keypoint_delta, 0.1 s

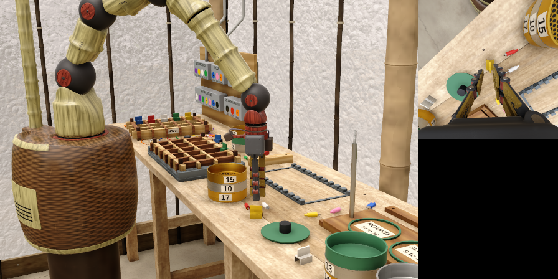R 124 521 1413, 1 100 0, 21 0 98, 24. Base. Camera 605, -1 25 97, 100 3 0

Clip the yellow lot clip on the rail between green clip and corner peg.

R500520505499500501499500501
